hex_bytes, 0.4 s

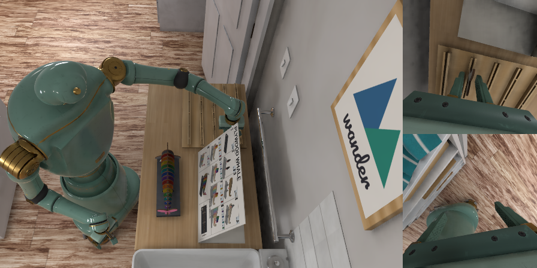R -349 1591 431, 0 100 0, -52 0 -86, 110. L 202 1346 852, 0 100 0, -100 0 -2, 26. Base. Camera 2200, 4 85 53, 100 -5 0

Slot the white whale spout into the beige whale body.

8008008008008008000008047FE7F97F780081AFFF800800800
